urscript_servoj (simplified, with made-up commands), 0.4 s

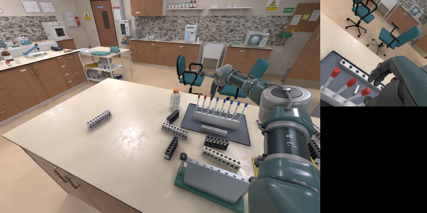R joints 106 65 -120 46 81 -49 40, 597 -685 234, 5 -5 -100, 64 -77 7, 26, tips 15 26 124, 23 67 126, 6 67 125, -10 40 66, -21 39 59. Torso joints 899. Base. Head -29 35. Camera 131 -49 656, 71 -39 -58, -48 -88 0
servoj([1.8537, 1.1314, -2.0928, 0.8054, 1.4133, -0.8605, 0.6902])
rq_move(185)
set_thumb([0.015, 0.026, 0.124])
set_index([0.023, 0.067, 0.126])
set_middle([0.006, 0.067, 0.125])
set_ring([-0.010, 0.040, 0.066])
set_little([-0.021, 0.039, 0.059])
set_torso([0.899])
set_base([0.000, 0.000, 0.0000])
set_head([-0.4988, 0.6190])

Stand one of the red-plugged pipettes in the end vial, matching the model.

servoj([1.8022, 1.1315, -2.0874, 0.8098, 1.4081, -0.8201, 0.7206])
rq_move(184)
set_index([0.023, 0.068, 0.126])
set_middle([0.006, 0.068, 0.125])
set_base([0.000, 0.000, 0.0003])
set_head([-0.4968, 0.6172])
